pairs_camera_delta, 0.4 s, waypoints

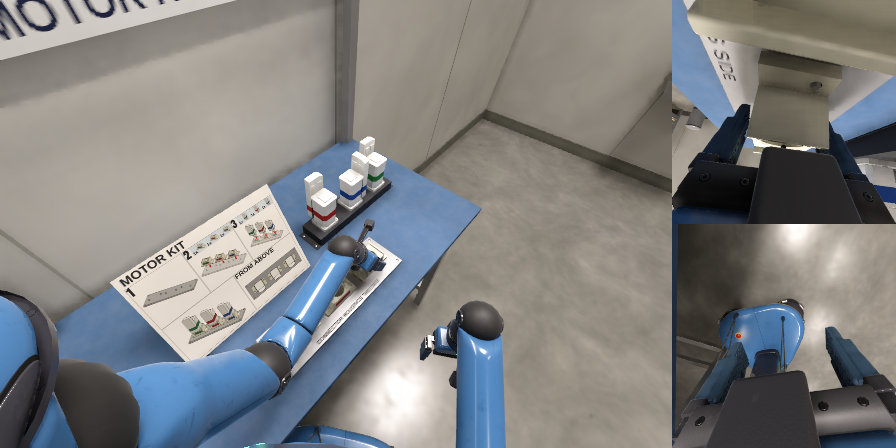R 264 323 728, 0 64 77, 98 14 -12, 94. L 109 107 943, 40 19 89, -73 -52 44, 77. Base. Camera 835, 0 -64 -77

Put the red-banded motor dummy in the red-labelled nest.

R: position x=+3 y=-6 z=+2 rotation rx=+0.0 ry=-1.3 rz=-1.5 grip=-6 | L: position x=+0 y=-5 z=-5 grip=+5 | base forward=+0 left=+0 turn_left=+0.0
